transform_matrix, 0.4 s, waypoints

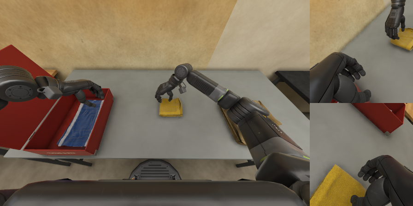R 489 -62 87, 0 -14 -99, 0 99 -14, 42, tips 15 18 124, 21 75 125, 4 75 125, -12 76 121, -28 78 109. L 363 258 242, 1 -20 -98, -91 41 -9, 32, tips 15 -23 124, 21 -70 126, 4 -70 125, -13 -70 122, -28 -72 110. Base. Head 0 52. Camera 78 2 601, 60 0 -80, 0 -100 0
right matrix: -1.000 0.003 -0.001 0.489 0.003 0.990 -0.144 -0.062 0.000 -0.144 -0.990 0.087; gripper: 0.042; thumb: 0.015 0.018 0.124; index: 0.021 0.075 0.125; middle: 0.004 0.075 0.125; ring: -0.012 0.076 0.121; little: -0.028 0.078 0.109
left matrix: -0.416 -0.909 0.006 0.363 -0.892 0.407 -0.196 0.258 0.175 -0.087 -0.981 0.242; gripper: 0.032; thumb: 0.015 -0.023 0.124; index: 0.021 -0.070 0.126; middle: 0.004 -0.070 0.125; ring: -0.013 -0.070 0.122; little: -0.028 -0.072 0.110
base: 0.000 0.000 0.000
head: 0.001 0.900

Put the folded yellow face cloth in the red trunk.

right matrix: -0.999 0.032 -0.005 0.489 0.033 0.970 -0.239 -0.046 -0.003 -0.239 -0.971 0.039; gripper: 0.052; thumb: 0.015 0.013 0.124; index: 0.021 0.080 0.125; middle: 0.004 0.080 0.125; ring: -0.012 0.081 0.121; little: -0.028 0.083 0.109
left matrix: -0.417 -0.909 0.006 0.363 -0.892 0.408 -0.196 0.258 0.175 -0.087 -0.981 0.242; little: -0.028 -0.072 0.109
head: 0.001 0.898
